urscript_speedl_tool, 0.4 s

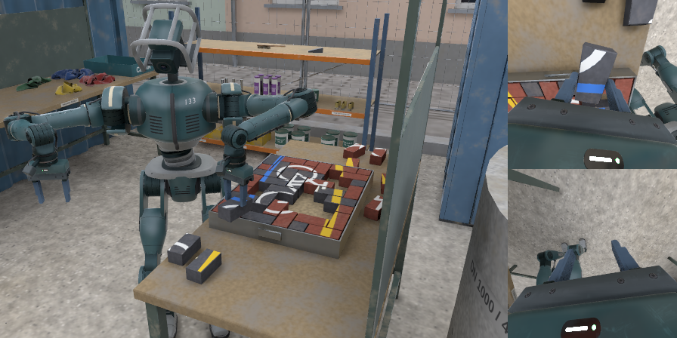R -617 641 1201, 0 100 1, -99 0 -10, 68. L -60 657 1220, 0 100 -1, -77 0 64, 52. Base. Camera 811, 0 41 91, 100 0 0

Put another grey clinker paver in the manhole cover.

speedl(in_tool([0.000, 0.000, 0.000, 0.00, 0.00, 0.00]), a=5) # right
rq_move(98) # right
speedl(in_tool([-0.100, 0.025, -0.002, 0.01, -0.01, -1.65]), a=5) # left
rq_move(160) # left
set_base([0.000, 0.000, 0.000])
